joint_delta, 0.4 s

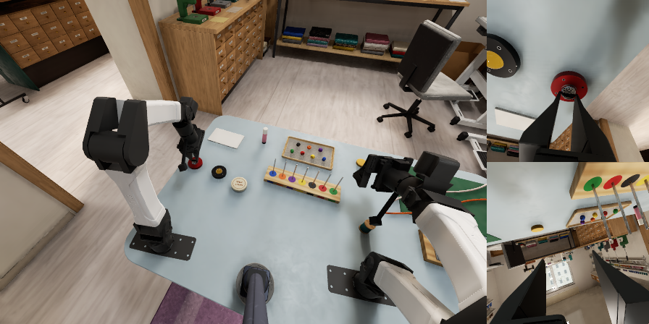R joints -13 -39 149 11 68 -7, 349 -305 122, 86 19 -48, -16 98 10, 75. L joints -2 10 113 42 89 0, 383 309 33, 25 -1 -97, -2 100 -2, 23. Camera -85 15 640, 62 12 -77, 19 -98 0

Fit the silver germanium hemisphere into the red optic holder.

L500507506486500496499
